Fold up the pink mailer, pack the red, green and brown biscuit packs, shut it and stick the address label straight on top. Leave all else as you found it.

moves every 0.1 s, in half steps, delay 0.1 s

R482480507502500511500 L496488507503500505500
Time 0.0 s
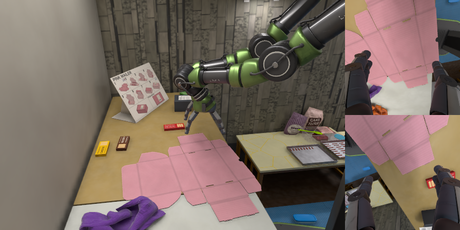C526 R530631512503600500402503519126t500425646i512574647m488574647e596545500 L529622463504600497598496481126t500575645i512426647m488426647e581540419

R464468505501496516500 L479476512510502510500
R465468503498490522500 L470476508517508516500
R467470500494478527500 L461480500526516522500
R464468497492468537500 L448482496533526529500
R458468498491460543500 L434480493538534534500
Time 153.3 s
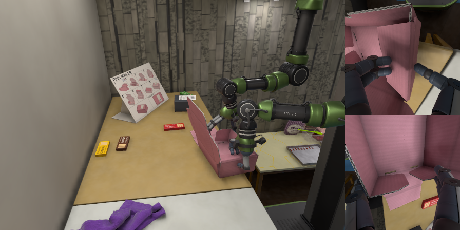C526 R552646498464593490410463476126t500412639i512574646m488577645e642581521 L559647446488593536513537408040t500530629i512472627m488473627e649580416

Rm500485505
Rm500485504
Rm500488503
Rm500493501
Rm500499500
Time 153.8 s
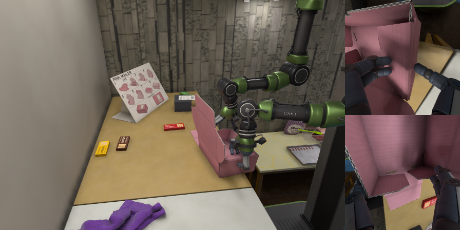C526 R552646498463593490411462476126t500412638i512574646m488568648e643581521 L559647446488593536513537408040t500530629i512472627m488473627e649580416

Rm500506498
Rt500514507m500509498
Rt500515506m500507498
Rt500514505m500504499
Rt500511503m500497502
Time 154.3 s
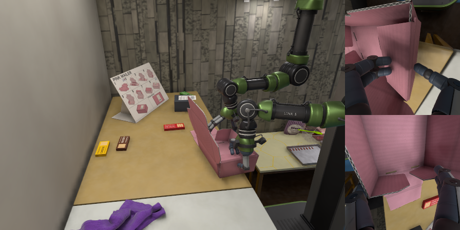C526 R552646498464593490410462476126t500418642i512574646m488578645e643581521 L559647446488593536513537408040t500530629i512472627m488473627e649580416

Rt500513502m500495502
Rt500514502
Rt500512501
Rt500505501
Rt500497501
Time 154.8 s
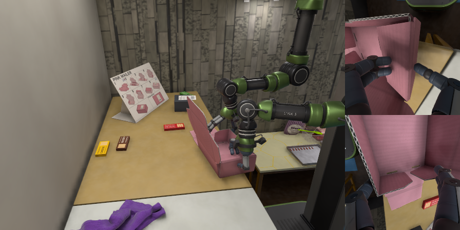C526 R552646498464593490410463476123t500436646i512574646m488580644e643581521 L559647446488593536513537408040t500530629i512472627m488473627e649580416

Rt500493501
Rt500492500
Rt500492498
Rt500497499
Rt500500499
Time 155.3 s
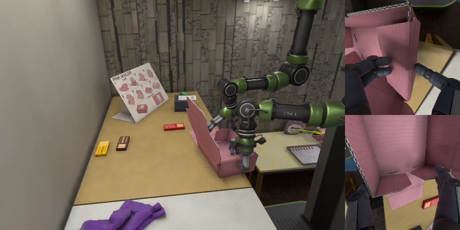C526 R552646498464593490410463476126t500430646i512574646m488579645e643581521 L559647446488593536513537408040t500530629i512472627m488473627e649580416

Lt500500499
Rm500497502
Rm500496501
Rm500495501
Lt500500501
hold
hold
Rm500497501 Lt500499500
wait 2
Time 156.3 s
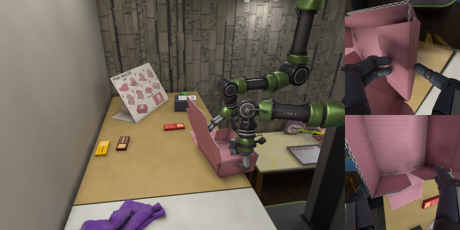C526 R552646498464593490410463476126t500430645i512574646m488577644e643581521 L559647446488593536513537408041t500530629i512472627m488473627e649580416

hold
R504504499 Li500501500
R504508501
R508510502
R510510502
R514508501
R514508501
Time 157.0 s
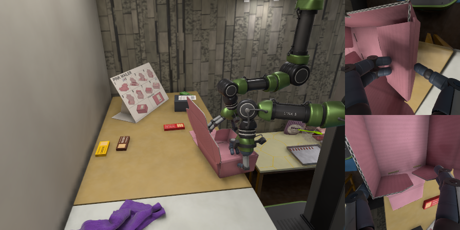C526 R553647499464593490411462476126t500430645i512574646m488580643e644581521 L559647446488593536513537408041t500530629i512472627m488473627e649580416

R514508501 Li500500501
R514510501
hold
R508506500
Li500501500
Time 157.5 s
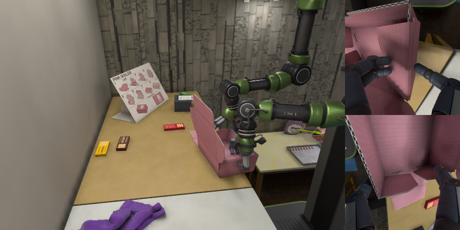C526 R555648499464593490411462476126t500430645i512574646m488580643e645581522 L559647446488593536513537408041t500530629i512472627m488473627e649580416

hold
hold
R506504499 L502506498494496499500
R506506499 L500510500489494496500
R506506499 L500514502485492493500i500501499
L498514502485490493500
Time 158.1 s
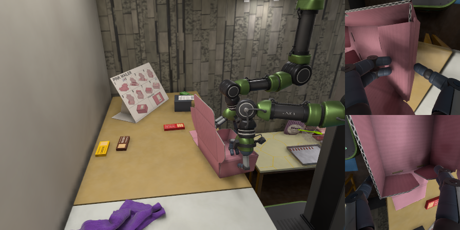C526 R555648499464593490411462476126t500430645i512574646m488580643e646581522 L559648446489594532516534407040t500530629i512472627m488473627e648580417

L500512502
Li500500501
hold
L502506498498500500500
Li500500502m500501500
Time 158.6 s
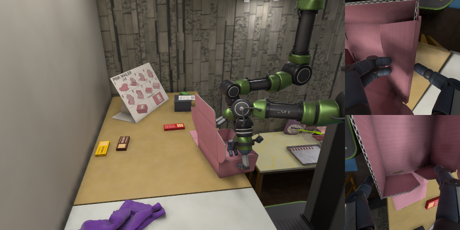C526 R555649499463593490411462476126t500430645i512574646m488580643e646581522 L558649446490596527520528406040t500530629i512472626m488472627e644580419

hold
hold
L502510498496498499500t500501500
L502514498492496498500
L502518498490494498500
L502518498488494498500
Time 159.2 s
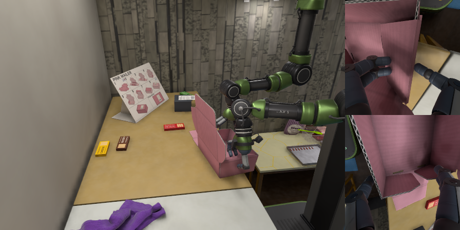C526 R555649499463593490411462476126t500430645i512574646m488580643e646581522 L558649447491596526520527406041t500531629i512472626m488473627e643579419

Lt500499500i500501502
L505516497
Lm500501502
Lt500498500
hold
